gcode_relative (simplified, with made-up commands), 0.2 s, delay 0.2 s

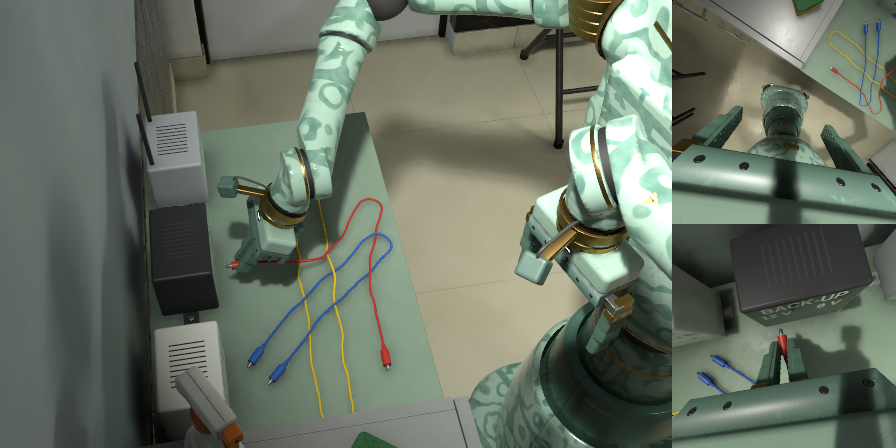R 560 -339 849, 47 -14 -87, -29 -96 0, 11. L 341 70 1151, 0 0 -100, 0 -100 0, 110. Base. Camera 774 387 1893, -28 -55 -79, -89 46 0

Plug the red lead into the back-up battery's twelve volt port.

T1 G91 G1 X4.7 Y-1.4 Z-2.5 A0.0 B0.0 C0.0 S0.2
